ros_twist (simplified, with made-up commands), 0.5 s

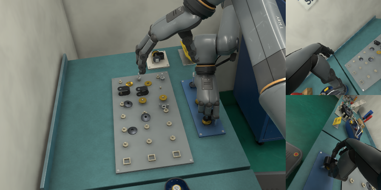R 363 -35 55, -1 -4 -100, 6 100 -4, 8, tips 17 28 108, 25 60 110, 6 45 64, -14 42 56. L 497 92 369, 0 0 -100, -100 0 0, 96, tips 17 13 122, 29 -106 123, 6 -107 125, -18 -107 121. Camera 516 642 753, 7 -75 -66, -100 -1 -8

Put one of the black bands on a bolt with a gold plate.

right_twist: {linear: {x: -0.009, y: -0.001, z: -0.008}, angular: {x: 0.00, y: 0.00, z: 0.00}}
right_gripper: {position: 0.000}
right_thumb: {thumb_x: 0.000, thumb_y: 0.000, thumb_z: 0.000}
right_index: {index_x: 0.000, index_y: 0.000, index_z: 0.000}
right_middle: {middle_x: 0.000, middle_y: 0.000, middle_z: 0.000}
right_ring: {ring_x: 0.000, ring_y: 0.000, ring_z: 0.000}
left_twist: {linear: {x: 0.000, y: 0.000, z: 0.000}, angular: {x: 0.00, y: 0.00, z: 0.00}}
left_gripper: {position: 0.096}
left_thumb: {thumb_x: 0.000, thumb_y: 0.000, thumb_z: 0.000}
left_index: {index_x: 0.000, index_y: 0.000, index_z: 0.000}
left_middle: {middle_x: 0.000, middle_y: 0.000, middle_z: 0.000}
left_ring: {ring_x: 0.000, ring_y: 0.000, ring_z: 0.000}
